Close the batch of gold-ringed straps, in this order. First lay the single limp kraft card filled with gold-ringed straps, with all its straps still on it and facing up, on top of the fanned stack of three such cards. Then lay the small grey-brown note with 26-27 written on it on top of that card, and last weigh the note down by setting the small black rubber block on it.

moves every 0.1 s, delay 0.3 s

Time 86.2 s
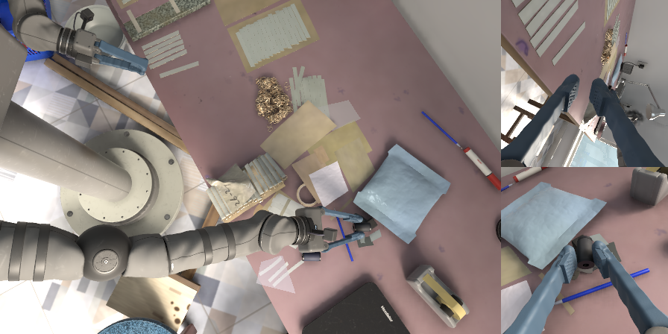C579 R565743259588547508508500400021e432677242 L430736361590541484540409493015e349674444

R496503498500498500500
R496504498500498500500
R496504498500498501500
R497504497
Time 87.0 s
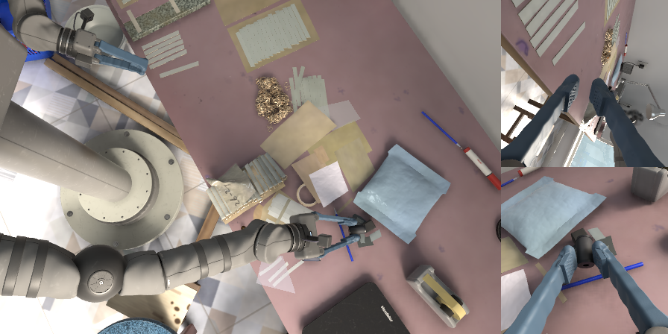C579 R562744258587547512513501401021e431679235 L430736361590541484540409493015e349674444

R497503498500499501500
R495501497
R492497495
R490490495
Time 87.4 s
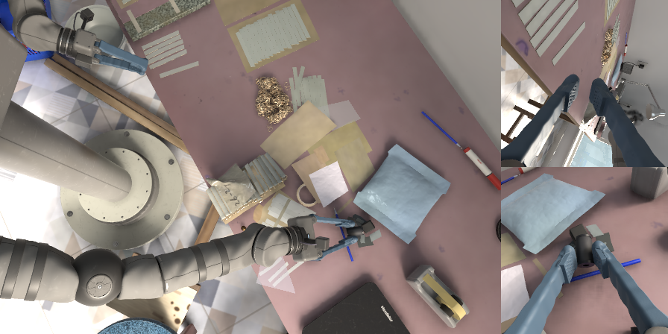C579 R561745257587547513515500401021e430679233 L430736361590541484540409493015e349674444

R489483494
R489480495e488501468
R490480496
R494486498
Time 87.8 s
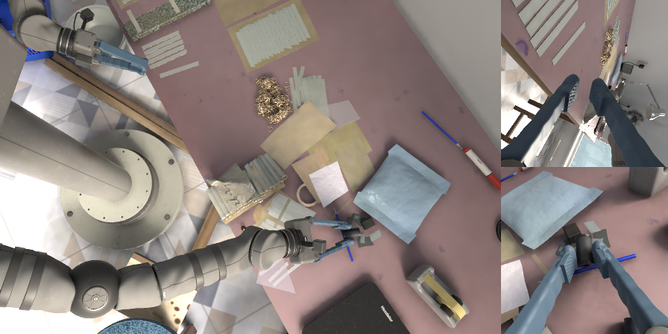C579 R558744255587547513515500401021e427680224 L430736361590541484540409493015e349674444

R497493499
hold
hold
hold
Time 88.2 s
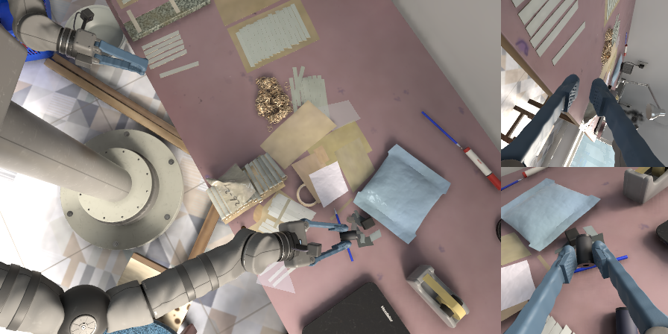C579 R555738254587547514515500401021e425680217 L430736361590541484540409493015e349674444

hold
hold
hold
hold
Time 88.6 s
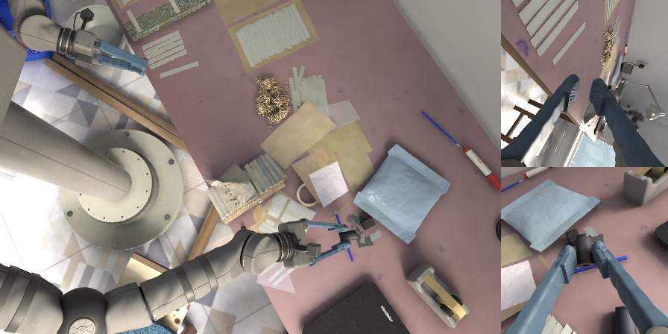C579 R555737254587547514515500401021e425680217 L430736361590541484540409493015e349674444

hold
hold
R488500496499499502500
R475500492499499505500
R459499487499499509500 L500500500
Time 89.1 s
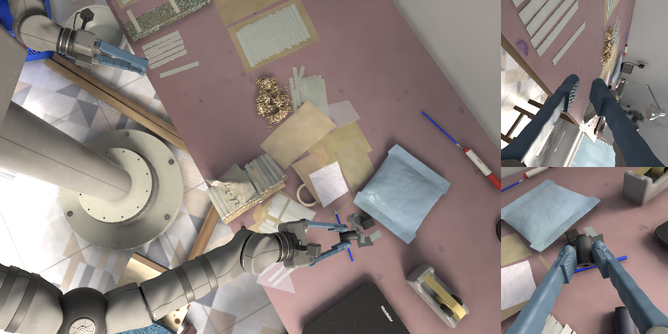C579 R555738254587547514515500401021e425680217 L430736361590541484540409493015e349674444

R449499486499498511500
R443500485498498512500
R443501484498497513500
R451507487498498511500
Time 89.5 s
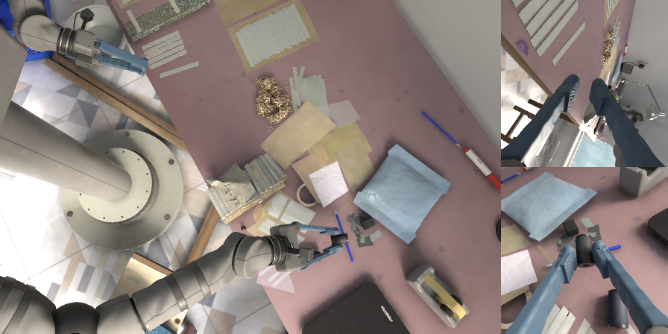C579 R546737251584553513516500401021e419677204 L430736361590541484540409493015e349674444

R461515489499498509500
R474523494
R486525497500500503500
R495522499
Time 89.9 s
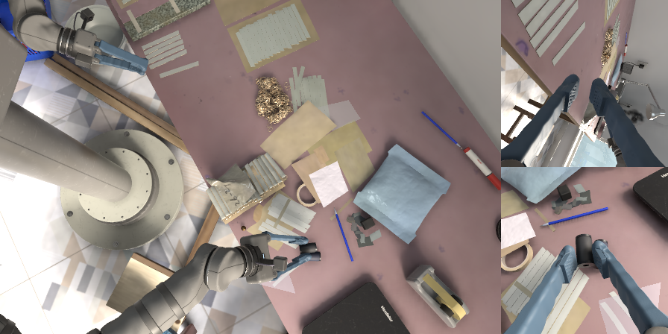C579 R527738245576564514518500402021e411673191 L430736361590541484540409493015e349674444

R499516500500500501510
R500509500
hold
hold
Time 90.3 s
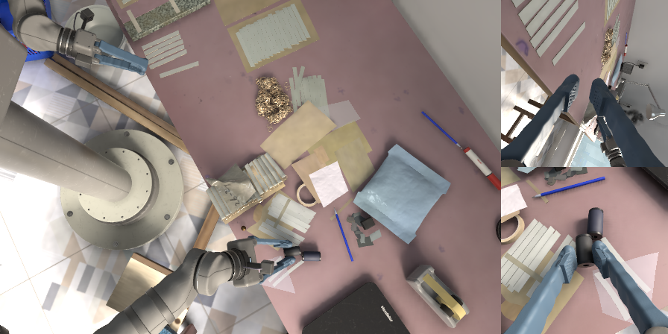C579 R522746244573567514518500402021e409675191 L430736361590541484540409493015e349674444

hold
hold
hold
hold
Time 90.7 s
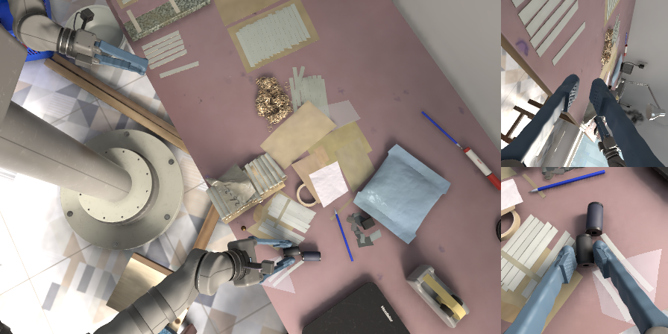C579 R522748244573567514519501402031e410675191 L430736361590541484540409493015e349674444

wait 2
R500500500500500498500
R500500500501500493500
R499500500502500487500
R499498499503500483500
R499498499504500481500
R499498499504500481500
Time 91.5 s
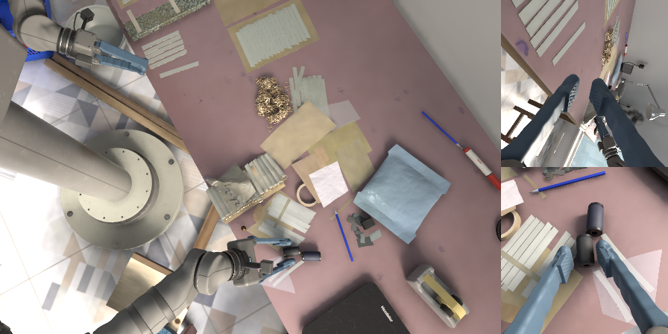C579 R522748244576564515519500402031e406679191 L430736361590541484540409493015e349674444

R498498500503500481500
R498497500503500480500
R497499499503501481500
R497502497502501487500
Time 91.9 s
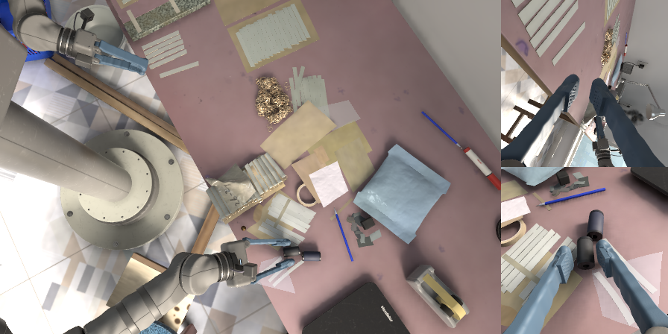C579 R522747244588545517519501402031e395693194 L430736361590541484540409493015e349674444

hold
hold
hold
hold
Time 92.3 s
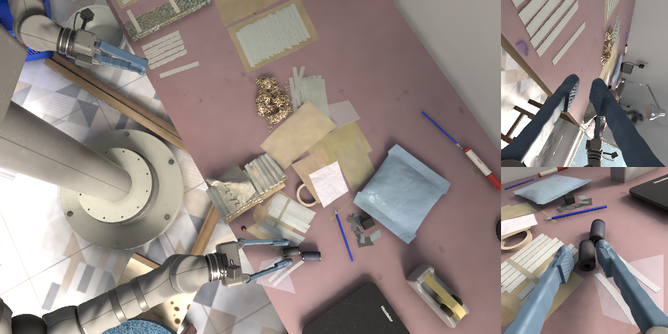C579 R521747244594527518519500402031e384706204 L430736361590541484540409493015e349674444

R500500501
hold
R499500502500500500483
R500499501
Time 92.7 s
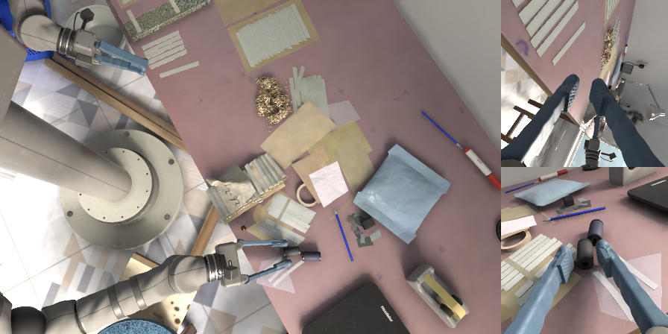C579 R521747244595526518519500402031e384707205 L430736361590541484540409493015e349674444

hold
hold
R500500500
hold
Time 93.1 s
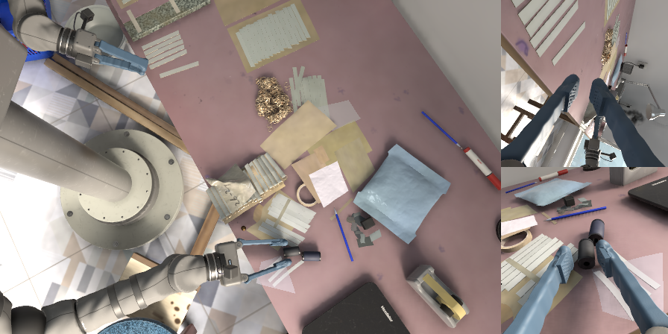C579 R521747244595526518519500402031e384707205 L430736361590541485540409493015e349674444

hold
hold
hold
hold
hold
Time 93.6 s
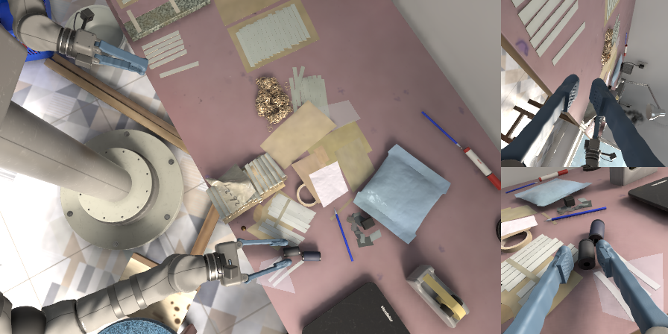C579 R521747244595526518519500402023e384707205 L430736361590541484540409493015e349674444

hold
R500500500500500500490
hold
R500498500
R500489500
R500479500
R504472501500500501500
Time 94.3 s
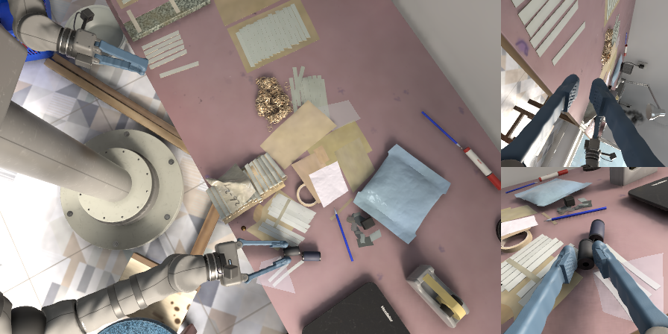C579 R521747244595526518519500402021e384707204 L430736361590541484540409493015e349674444

R511473504500501502500
R525482508500502504500
R537492512499503507500
R546499515499504508500
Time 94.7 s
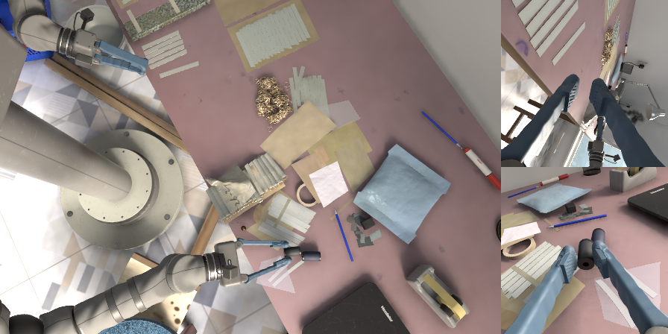C579 R522740244595527518518500402021e387701199 L430736361590541484540409493015e349674444

R549502516499505509500
R549503517499505509500
R549502516499505509500
R548502516499505509500
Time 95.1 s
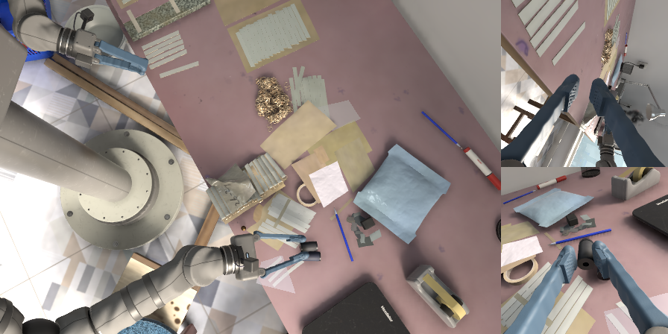C579 R535737249593533514515501401021e404694204 L430736361590541485540409493015e349674444

R547501515499504508500
R541502513499503506500
R535503509499503504500
R527504506
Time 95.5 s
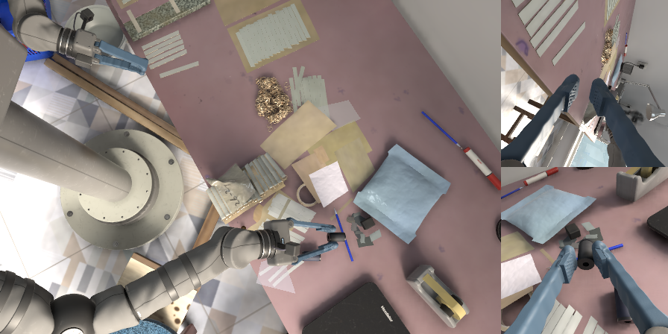C579 R552738255590543509509501400021e423684220 L430736361590541485540409493015e349674444

R522504504
R513502502
hold
R501500499
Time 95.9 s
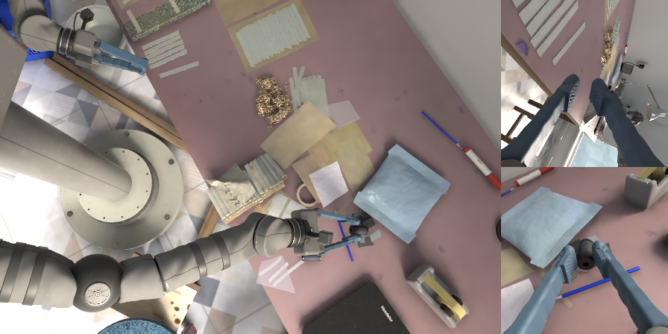C579 R565739258588547506506501400021e433676238 L430736361590541485540409493015e349674444

hold
hold
R500503500
R500506500
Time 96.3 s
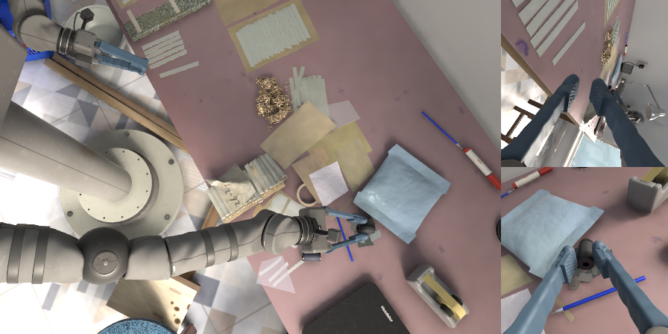C579 R567739259588547505506500400021e434675243 L430736361590541485540409493015e349674444

R499509501
R499507500e502498524
R498505501e500500511
Re498503494
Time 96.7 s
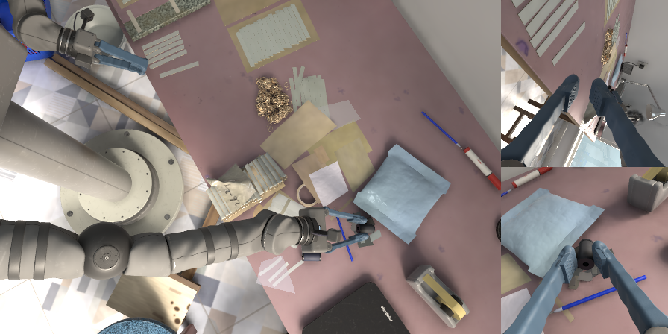C579 R567741259588547505506500400021e434675247 L430736361590541485540409493015e349674444

R497502501
R496501501
R495500502
R494499502
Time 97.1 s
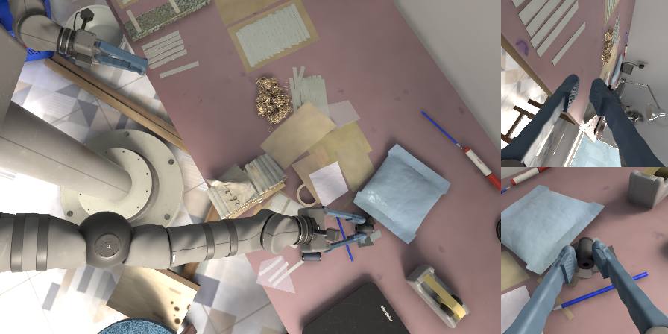C579 R566742259588547505506500400021e434675248 L430736361590541485540409493015e349674444

R495499502
R495500502
hold
hold
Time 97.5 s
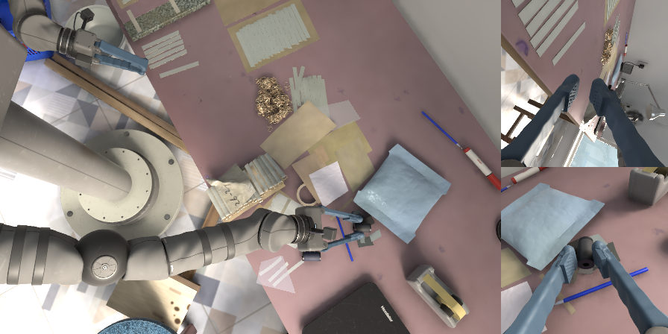C579 R565742260588547505506500400021e432678241 L430736361590541484540409493015e349674444

hold
hold
R500497500
R500495501500499500500
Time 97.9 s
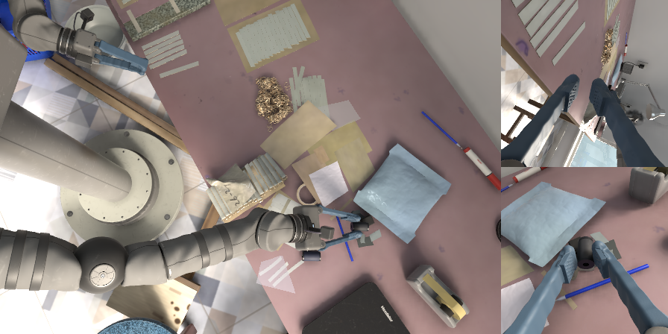C579 R564742260588547505506500400021e431679239 L430736361590541484540409493015e349674444

R499496504500498500500
R499500508500497500500
R499503507
R500505505
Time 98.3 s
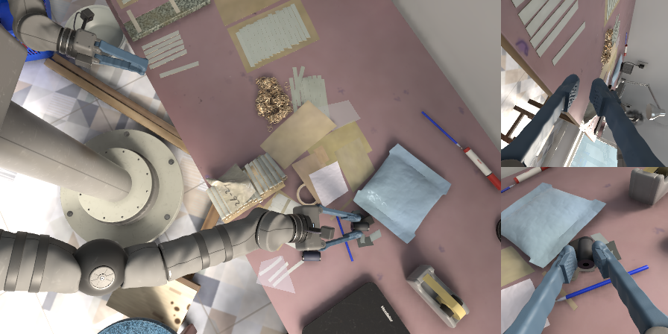C579 R564741260588547506507500400021e431679237 L430736361590541484540409493015e349674444

R500505501
R500504500
hold
hold
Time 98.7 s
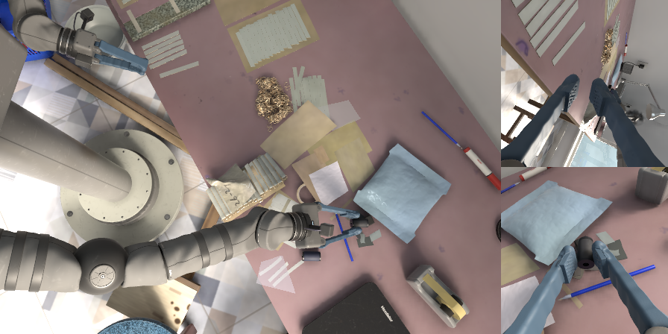C579 R564742262588547508509500400021e431679239 L430736361590541485540409493015e349674444

hold
R497502499
R486503494e486515474
R473503488e474524454
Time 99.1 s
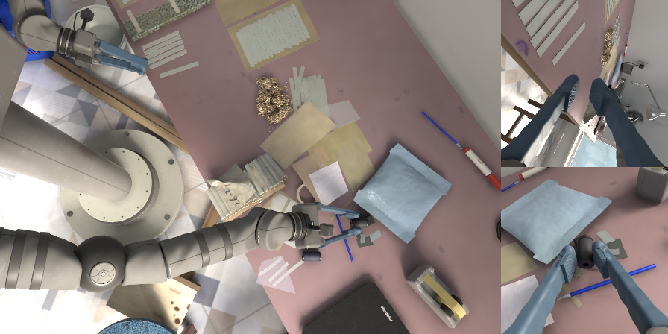C579 R564743262588547508509500400021e431679240 L430736361590541485540409493015e349674444

R464501483
R467494485
R475487489
R485483494
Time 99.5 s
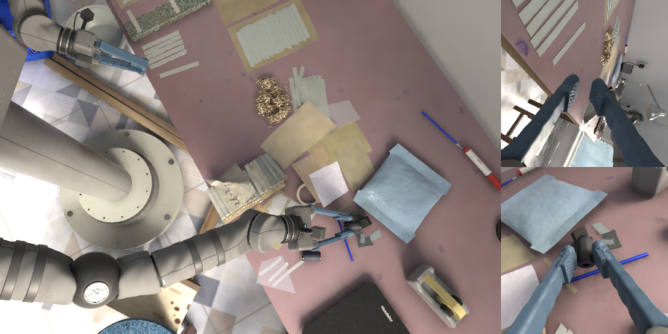C579 R556744259588548507508500400021e425685227 L430736361590541484540409493015e349674444

R493482497
R498487499
hold
hold
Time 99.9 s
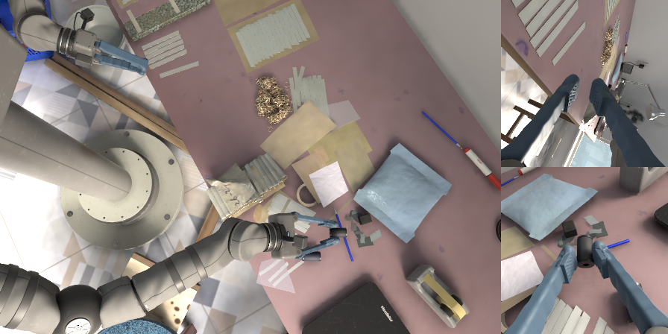C579 R549739256588547508508500400021e419687216 L430736361590541484540409493015e349674444

hold
R509502505500500502500
R517504510500500505500
R523505515499501507500
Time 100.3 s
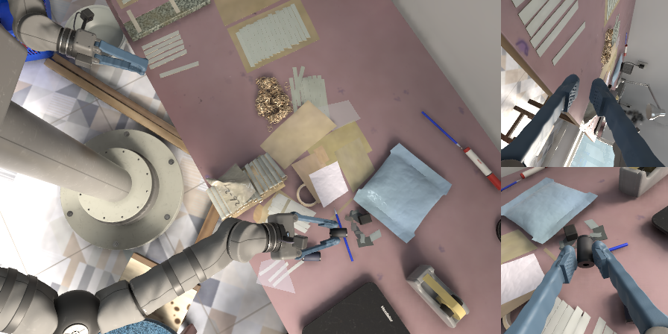C579 R549737256588547508509500400021e419686215 L430736361590541484540409493015e349674444

R525505516499501508500
R525506517499501508500
R525506516499501508500
R521508514499501507500
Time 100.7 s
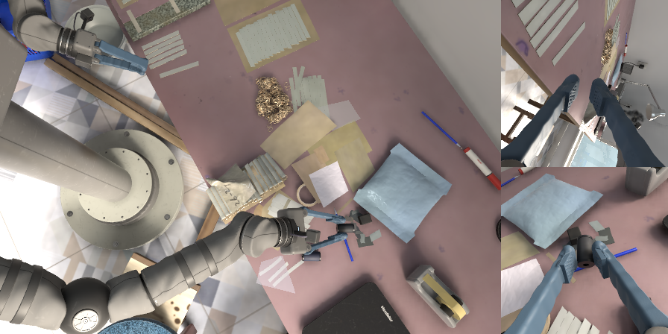C579 R556739260584553507508500400021e427680224 L430736361590541485540409493015e349674444

R515507509
R508506503
R503505499
hold
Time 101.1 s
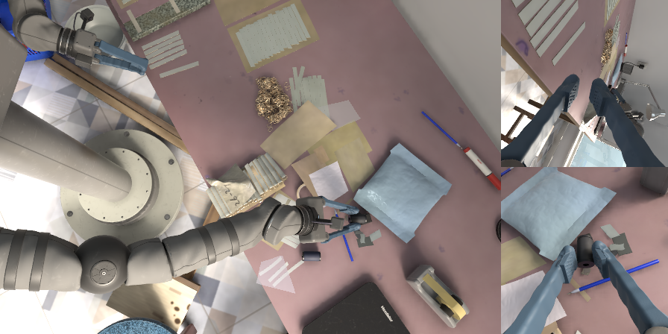C579 R564741266580560506508500400021e435672245 L430736361590541485540409493015e349674444

hold
R499501500
R498501500
R496501501
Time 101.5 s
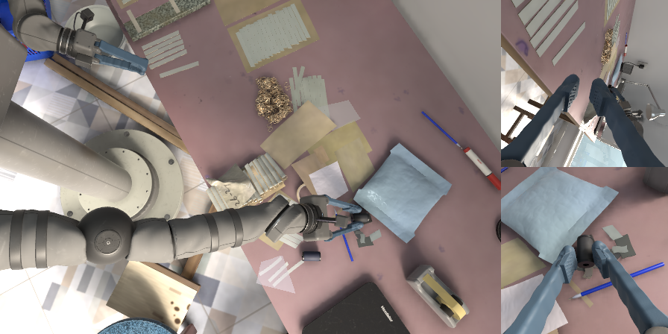C579 R564742265580560506507500400021e436671252 L430736361590541485540409493015e349674444

R495501501
R494501501
R493501502
R493501502
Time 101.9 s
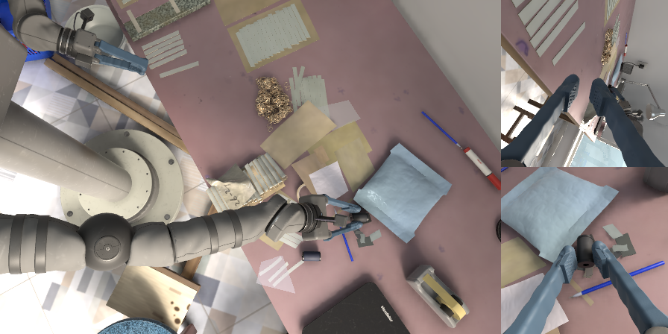C579 R564743266580560505507500400021e436672247 L430736361590541484540409493015e349674444

R494501501
R496501501
hold
hold
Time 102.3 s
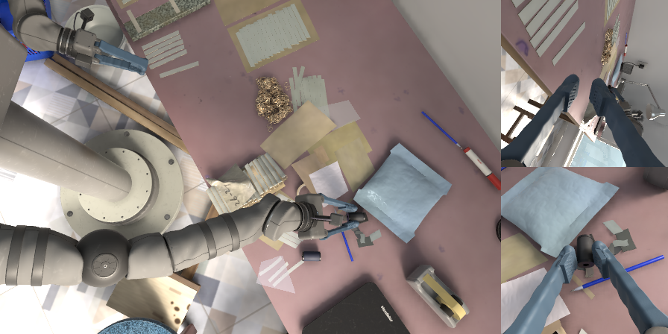C579 R561743266580560506507500400021e434674241 L430736361590541484540409493015e349674444

hold
R498501501
R497501501
R495501502
R493500502
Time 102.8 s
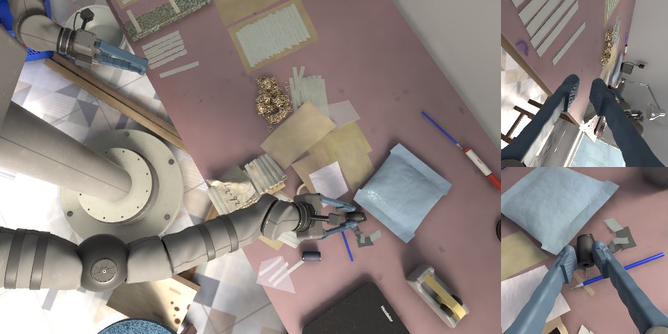C579 R561743266580560506507500400020e434674240 L430736361590541484540409493015e349674444

R492501503
R492501502
R492501503
R493501502
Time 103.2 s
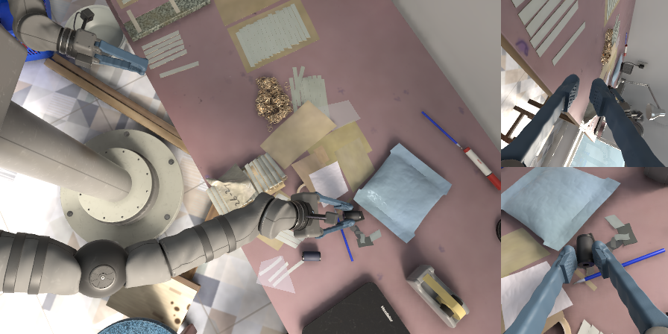C579 R559743267580560506507500400020e433676236 L430736361590541484540409493015e349674444

R494501501
R496500501
R497498501
R498494500
